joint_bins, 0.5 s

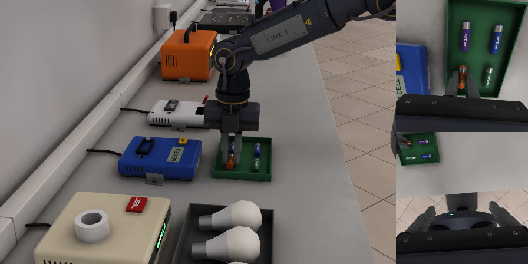R joints -47 19 -9 86 -13 88 40, 376 -34 285, 0 0 -100, 0 -100 0, 110. L joints 2 48 10 77 -32 61 -69, 570 191 26, 0 0 -100, -100 0 0, 13. Torso joints 541. Camera 504 1095 492, 14 -90 -41, -99 -15 0

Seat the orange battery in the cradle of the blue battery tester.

128 128 128 128 128 128 128 255 119 133 132 70 129 158 112 0 128
